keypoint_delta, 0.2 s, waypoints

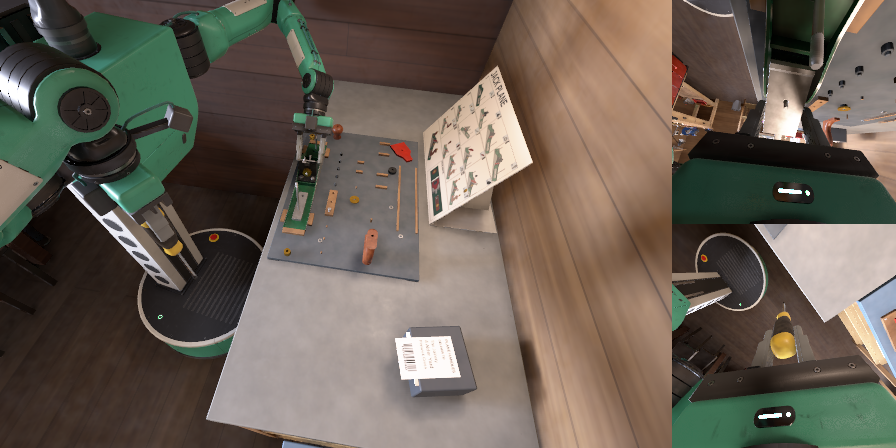R -247 381 269, 0 100 1, 78 1 -62, 28. L -52 638 708, -10 71 -70, 99 0 -14, 53. Base. Camera 716, 3 81 59, 100 -4 0

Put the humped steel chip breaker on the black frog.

R500500500522500483478499518 L500500500514500497486500502 B500500500
